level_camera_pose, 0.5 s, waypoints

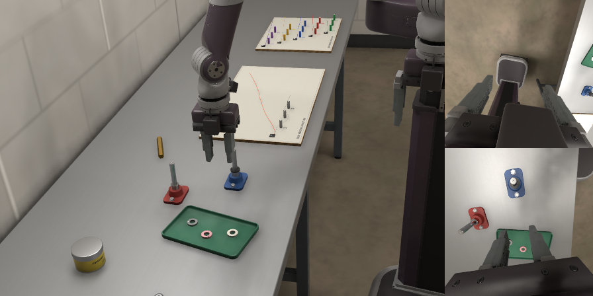R -61 704 1156, 1 100 1, 97 -1 -25, 38. L 322 523 927, 0 100 0, -92 0 40, 94. Camera 840, -4 51 86, 100 8 0
R485676539501600501597499475038 L580631482500600500408500540094

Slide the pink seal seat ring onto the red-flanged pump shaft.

R477684515501600500599499485038 L581631482500600500408500540094
